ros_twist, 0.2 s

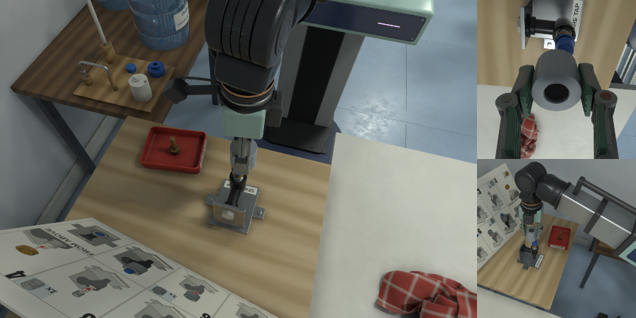R 647 -94 193, 0 0 -100, -99 -15 0, 41. Camera 922 -32 617, -52 -13 -84, -28 96 2

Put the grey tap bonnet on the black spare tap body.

twist: {linear: {x: -0.020, y: -0.021, z: -0.031}, angular: {x: -0.03, y: 0.01, z: 1.56}}
gripper: {position: 0.039}
